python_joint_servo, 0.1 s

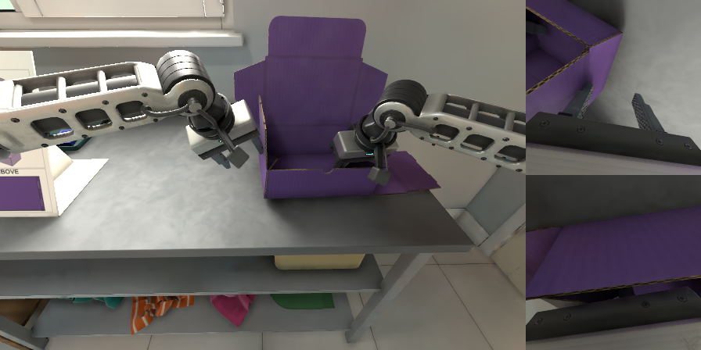R joints 76 60 -75 108 -113 76 -133, 512 -264 22, 43 4 -90, -3 100 3, 13. L joints 93 21 -88 95 -107 67 -96, 517 -32 81, 42 -33 -84, -1 93 -37, 67. Torso joints 221. Base. Head -9 40. Camera 123 -13 354, 76 -12 -64, -16 -99 0
right.servo_j([1.324, 1.040, -1.311, 1.883, -1.976, 1.325, -2.316])
right.gripper.move(0.013)
left.servo_j([1.623, 0.360, -1.531, 1.662, -1.868, 1.175, -1.678])
left.gripper.move(0.067)
torso.move(0.221)
base.move(0.000, 0.000, 0.000)
head.move(-0.158, 0.697)

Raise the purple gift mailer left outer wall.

right.servo_j([1.319, 1.005, -1.333, 1.884, -2.033, 1.340, -2.261])
right.gripper.move(0.000)
left.servo_j([1.673, 0.175, -1.627, 1.509, -1.869, 1.320, -1.745])
left.gripper.move(0.072)
